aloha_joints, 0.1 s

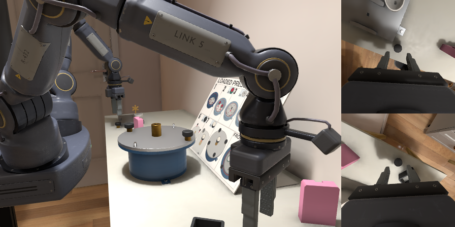R joints 41 39 15 68 -29 65 -144, 491 -519 79, 0 0 -100, -83 -56 0, 47. L joints 35 5 -1 127 -26 39 6, 273 387 80, 0 0 -100, 39 -92 0, 47. Torso joints 465. Base. Camera 288 -844 327, 19 96 -21, 98 -20 -3
[0.614, 0.088, -0.012, 2.218, -0.451, 0.679, 0.104, 0.43, 0.714, 0.688, 0.255, 1.192, -0.509, 1.140, -2.515, 0.43, 0.465, 0.000, 0.000, 0.000]

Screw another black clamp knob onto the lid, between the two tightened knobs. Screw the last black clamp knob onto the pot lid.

[0.617, 0.126, -0.027, 2.227, -0.470, 0.626, 0.165, 0.43, 0.719, 0.708, 0.250, 1.198, -0.514, 1.113, -2.511, 0.43, 0.465, 0.000, 0.000, 0.000]
